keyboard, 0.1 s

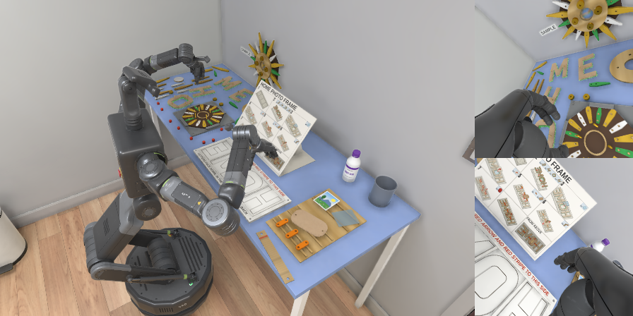R 90 851 959, 0 100 0, 70 0 71, 96, tips 15 -12 123, 21 106 124, 4 106 125, -13 107 122, -28 104 102. L -206 803 1562, -1 100 4, -27 3 -96, 39, tips 15 -20 124, 24 -74 125, 6 -73 125, -10 -41 66, -22 -39 59. Base. Camera 1068, 0 66 75, 100 0 0

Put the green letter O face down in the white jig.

L> a8 f12 w11 q4
